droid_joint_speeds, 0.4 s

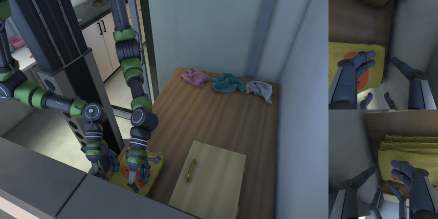R joints -15 -34 112 -61 -73 -59, 322 -291 116, 42 -18 -89, -12 96 -25, 35, tips 0 -27 146, 12 25 147, -12 25 147. L joints -47 18 63 54 -34 110, 450 -276 120, 15 -36 -92, 12 -92 37, 34, tips 0 26 146, 12 -25 147, -12 -25 147. Torso joints 795. Base. Camera 738 -506 813, -39 61 -69, 87 48 -7

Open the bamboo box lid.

[-0.02, -0.02, 0.16, 0.12, -0.07, -0.11, 0.70, 0.000, -0.002, 0.000, 0.000, 0.004, 0.000, 0.000, 0.000, 0.000, 0.11, -0.14, 0.44, -0.21, -0.30, 0.25, 0.72, 0.000, 0.000, 0.000, 0.000, 0.000, 0.000, 0.000, 0.000, 0.000, 0.000, 0.000, 0.000, 0.000]
